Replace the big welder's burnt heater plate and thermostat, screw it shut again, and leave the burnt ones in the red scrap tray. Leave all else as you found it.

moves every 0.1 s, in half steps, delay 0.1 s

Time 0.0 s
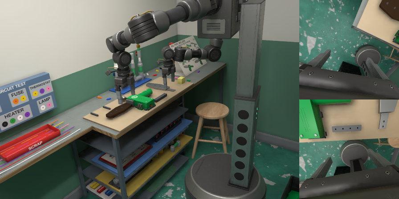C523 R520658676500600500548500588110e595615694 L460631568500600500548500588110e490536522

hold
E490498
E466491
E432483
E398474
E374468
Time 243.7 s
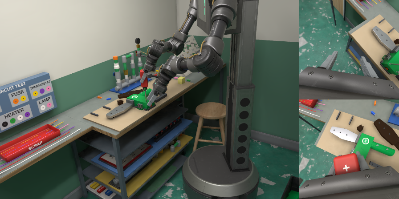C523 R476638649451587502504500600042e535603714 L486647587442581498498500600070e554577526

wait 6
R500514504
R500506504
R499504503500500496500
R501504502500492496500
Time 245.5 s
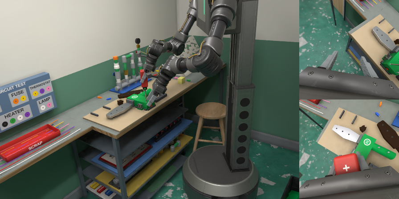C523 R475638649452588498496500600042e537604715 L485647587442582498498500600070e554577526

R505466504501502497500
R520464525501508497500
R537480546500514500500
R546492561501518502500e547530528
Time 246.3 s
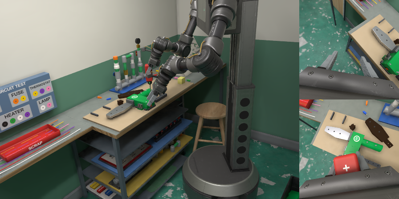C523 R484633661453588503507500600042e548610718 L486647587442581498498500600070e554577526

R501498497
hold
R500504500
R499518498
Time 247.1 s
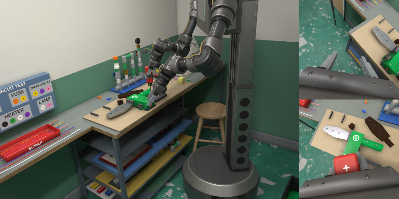C523 R484637661453588504508500600042e546610720 L485647587442581498498500600070e554577526

hold
hold
R496518500
hold
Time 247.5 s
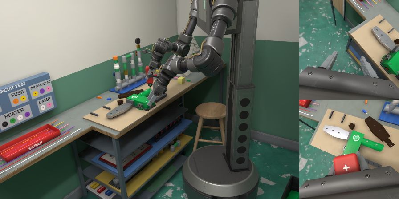C523 R484637661452588504507500600042e546609721 L486647587442581498498500600070e554577526

hold
R498518501
R497518499
hold
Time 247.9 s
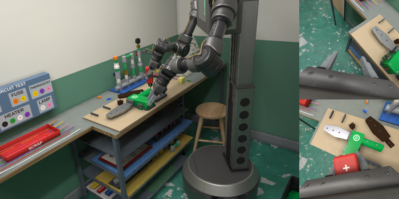C523 R484637661452588503506500600042e546609721 L486647587442581498498500600070e554577526

R497518499
hold
R498518501
hold
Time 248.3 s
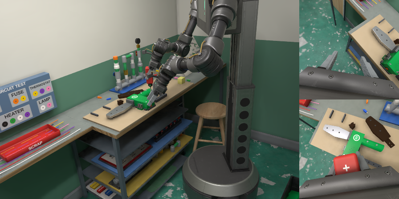C523 R484637661452588503506500600042e546609721 L486647587442581498498500600070e554577526

R498518501
R497520499
hold
hold
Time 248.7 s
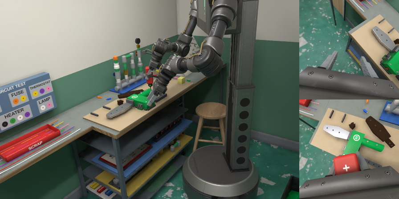C523 R484637661452588503506500600042e546609721 L486647587442581498498500600070e554577526

hold
hold
hold
R498518501
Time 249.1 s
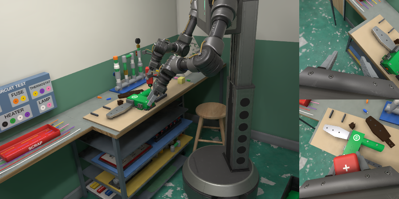C523 R484638660452588503506500600042e546609721 L486647587442581498498500600070e554577526

hold
R498518501
hold
R497518499
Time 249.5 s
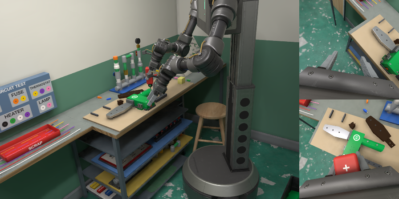C523 R484638661452588503506500600042e546609721 L486647587442581498498500600070e554577526

R499518498
hold
R498518501
R498518501
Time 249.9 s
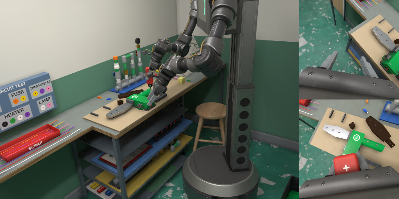C523 R484638660452588503506500600042e545609721 L486647587442581498498500600070e554577526

R498518501
hold
hold
hold
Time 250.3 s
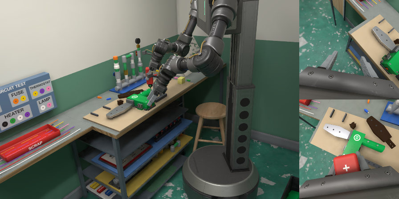C523 R484638660452588502504500600042e546609722 L486647587442581498498500600070e554577526

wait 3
R497510502
R497504502
R498502501497500499500
R497500499498492501500
R499500498498488501500
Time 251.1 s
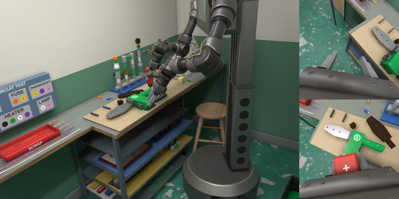C523 R484638660452588502504500600042e546610722 L486647587442581498498500600070e554577526

R499500498498486501500
hold
hold
R500500500500498500500
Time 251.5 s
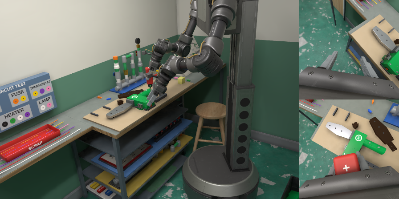C523 R484638660452588498496500600042e547610722 L486647587442581498498500600070e554577526

hold
hold
hold
R500480500
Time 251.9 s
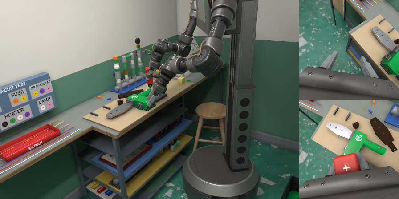C523 R484638660453588498495500600042e548610722 L485647587442581498498500600070e554577526

R498464504
R484464524500504500500
R469482549500508500500
R453496574501510502500
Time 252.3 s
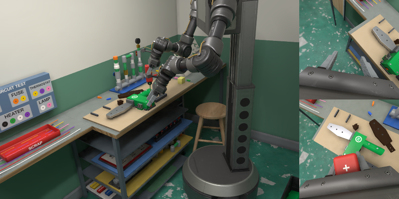C523 R483634661453588498496500600042e550611719 L485647587442582499498500600070e554577526

R445498588501510502500e497500527
R442498595500510500500
R443496592500510500500
R453496577500510500500
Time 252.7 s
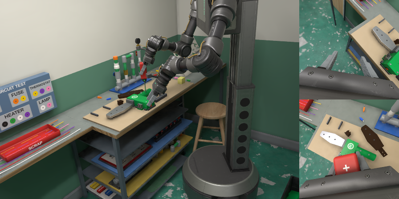C523 R474633674452588501501500600042e549611724 L485647587442582498498500600070e554577526

R462494562501508502500
R479496536500506500500
hold
hold
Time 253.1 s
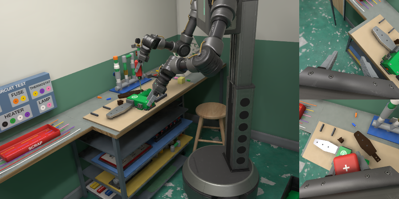C523 R465633689452588503508500600042e548611727 L485647587442582498498500600070e554577526

hold
hold
hold
R500512500
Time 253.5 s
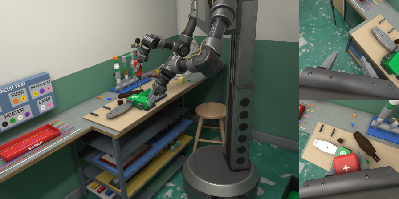C523 R465633689452588504508500600042e548611727 L485647587442582498498500600070e554577526

R500524500
R501534502
R501530502
R503520501
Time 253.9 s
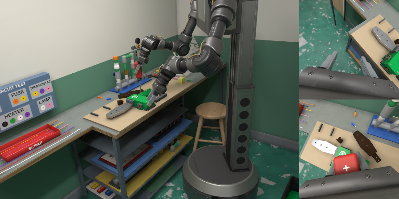C523 R465636689452588504508500600042e547610731 L485647587442582498498500600070e554577526

R502520499
hold
R497518502498500497500
R498518501
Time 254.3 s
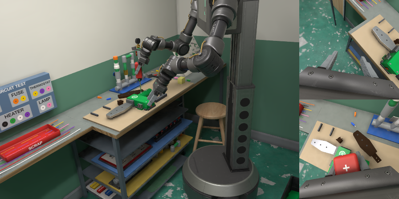C523 R466637689452587504507500600042e547610732 L486647587442581498498500600070e554577526

hold
hold
hold
R500520500
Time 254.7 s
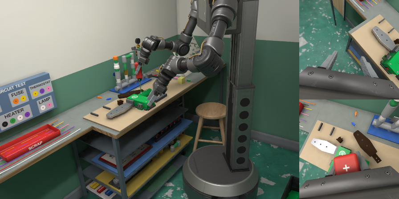C523 R465637689452588503506500600042e547610731 L486647587442581499498500600070e554577526

hold
hold
hold
R500520500
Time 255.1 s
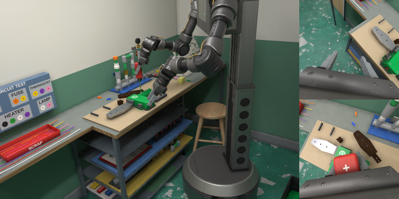C523 R465637689452588503506500600042e547610732 L486647587442581498498500600070e554577526

hold
R499520498
hold
hold
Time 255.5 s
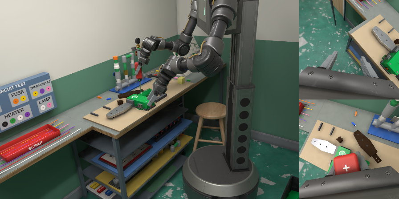C523 R465637689452588503506500600042e547610732 L486647587442581498498500600070e554577526

R500520500
R500520500
hold
hold
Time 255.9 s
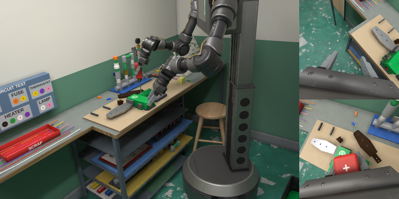C523 R465638689452588503506500600042e547610732 L486647587442581498498500600070e554577526

R500520500
hold
hold
R500520500
